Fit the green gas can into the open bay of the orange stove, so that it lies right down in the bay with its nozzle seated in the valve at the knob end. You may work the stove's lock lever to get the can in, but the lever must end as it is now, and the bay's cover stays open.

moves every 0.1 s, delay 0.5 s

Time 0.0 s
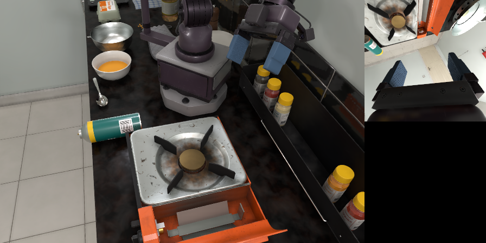C545 R533583369463575446552469420094e512518453

hold
R494504496498500494500
R486511490495501484500
R478516486496502476500
R474518484498503472500
R473519483500503472500
R475517484503504475500
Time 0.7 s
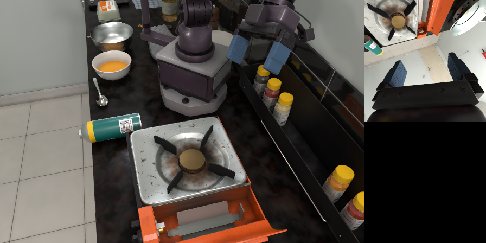C545 R533583369464576446551468421094e512518453

R477515486505505479500
R479514487506505481500
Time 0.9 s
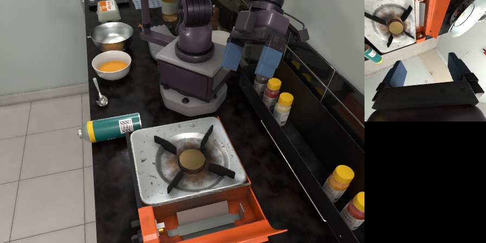C545 R529586366474578443545458421094e511518455

R475516486508508478500
R468520482512513474500
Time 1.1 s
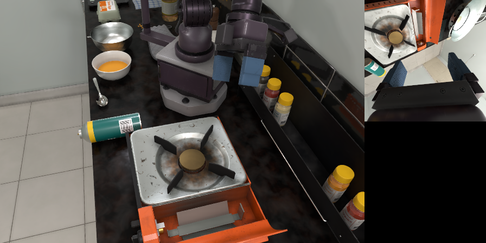C545 R523590362490582443533449421094e510518456

R464523479514519473500
R464523479514523474500
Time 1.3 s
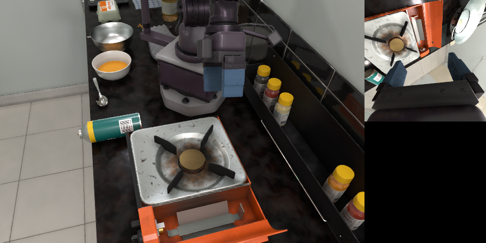C545 R517594359503584446521446418094e510518453

R466521480515525475500e488519454
R469519481515526476500
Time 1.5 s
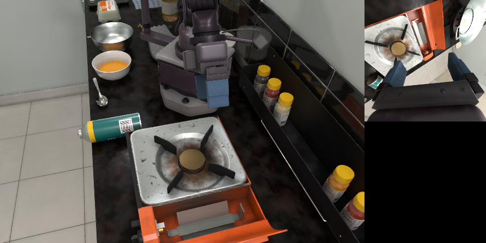C545 R512597356513585449509448415094e509519448

R471517483514527477500
R472516484513529477500
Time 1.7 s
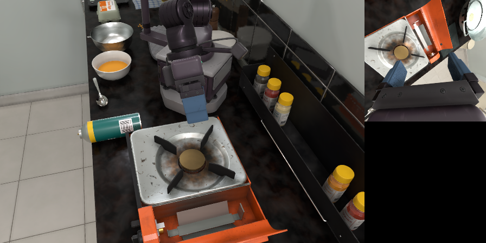C545 R505602352525586456489457410094e508520439

R474515484513529477500
R475515484514528477500
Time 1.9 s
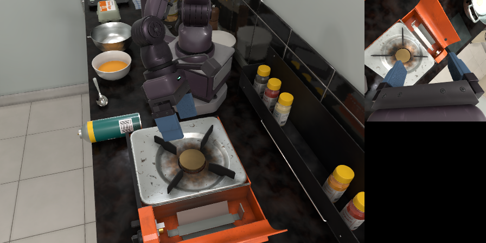C545 R497607348534585460466472411094e506523428

R475514485514527477500
R476514485514526477500
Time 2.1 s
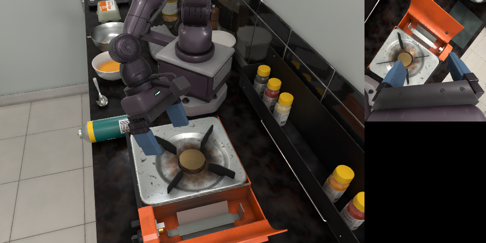C545 R490611343542583462445490417094e503528418

R477517485516525476500
R478521485517524475500
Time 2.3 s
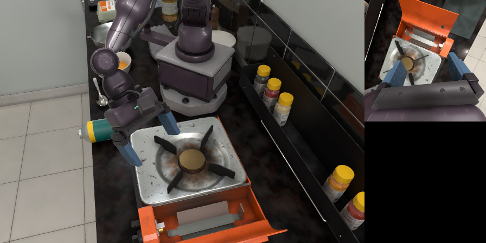C545 R484614340547579460428509431094e498533412

R480528485519521475500e478540480
R484537485520518476500e478549479
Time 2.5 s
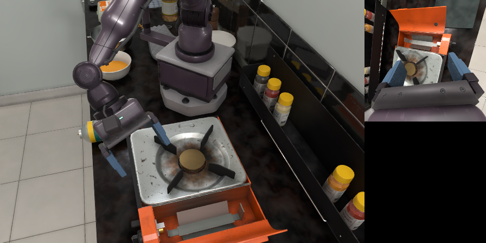C545 R479617337552574458419529449094e494538406

R491544488519513480500
R498547491516506486500
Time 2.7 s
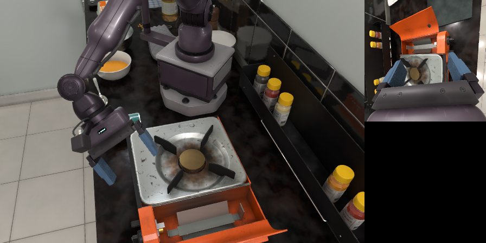C545 R474621333557569456418548470094e489543402

R504542494512501491500
R505532497507499496500
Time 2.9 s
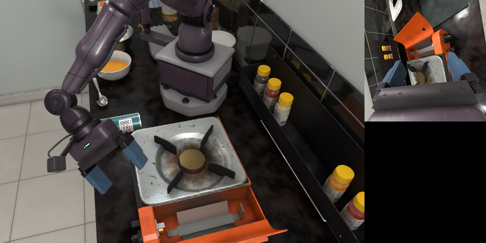C545 R469626330562564454425566491094e484550398

R503519499504499498500
R501508499
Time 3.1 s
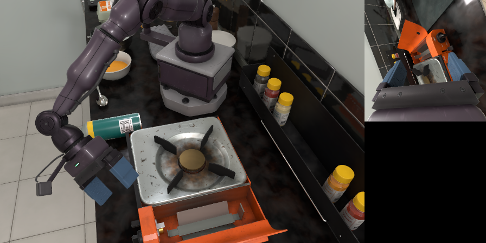C545 R466634327567559456438578511094e479561393

hold
R500500500
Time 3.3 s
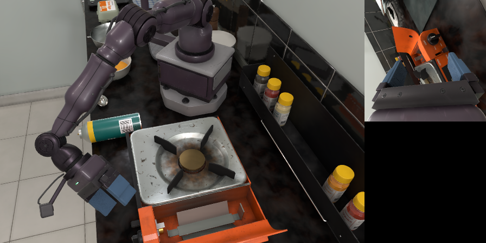C545 R466644325572557461446582521094e475573390

hold
R504502498
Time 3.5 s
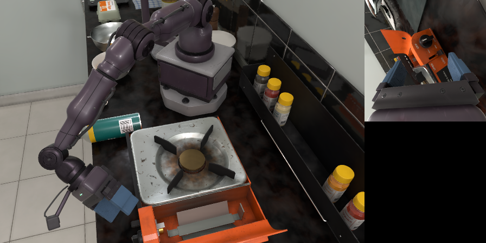C545 R467650325574557464448582524094e474580389

R510507495
R515511492500499501500
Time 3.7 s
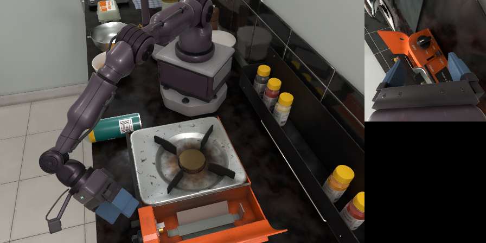C545 R467651325574557465449582525094e473583389

R517512491
R515512492
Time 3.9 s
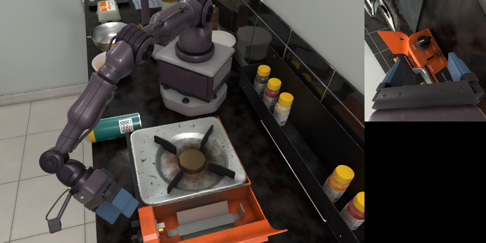C545 R467651325574557465449582525094e473583389

R513510495
R508503497
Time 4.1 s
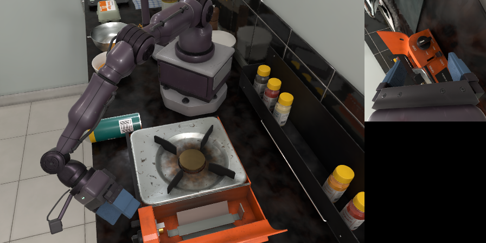C545 R468652324574557465449582525094e473583389

R503492498
R501485499
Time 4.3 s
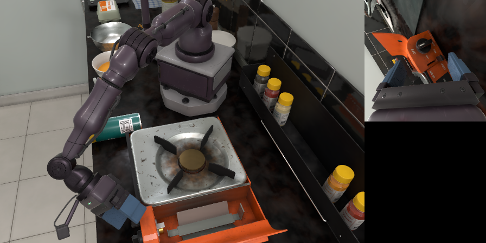C545 R472655322574558465448582525094e475584388

R501482499
R501486499
